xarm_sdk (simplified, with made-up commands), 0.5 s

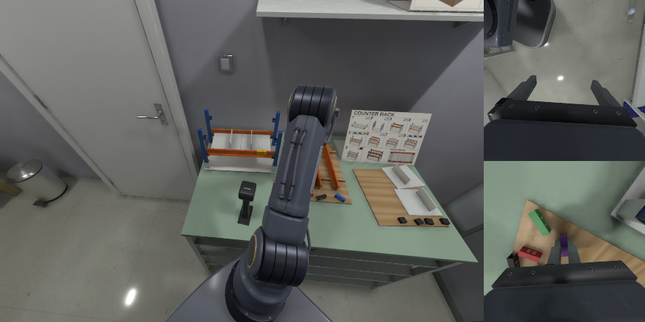R 213 -605 25, 0 0 -100, 95 -30 0, 12. L 90 440 253, 0 0 -100, -34 94 0, 110. Base. Head -45 48. Camera 26 -57 742, 47 -47 -75, -71 -71 0
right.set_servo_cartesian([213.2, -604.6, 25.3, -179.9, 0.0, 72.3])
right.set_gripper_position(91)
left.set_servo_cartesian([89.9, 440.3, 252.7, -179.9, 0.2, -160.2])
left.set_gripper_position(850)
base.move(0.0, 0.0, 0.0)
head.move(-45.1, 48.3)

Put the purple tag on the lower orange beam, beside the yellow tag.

right.set_servo_cartesian([236.8, -569.4, 84.7, -180.1, 0.0, 68.0])
right.set_gripper_position(0)
left.set_servo_cartesian([89.8, 440.3, 252.7, -179.8, 0.2, -160.2])
head.move(-44.9, 48.3)
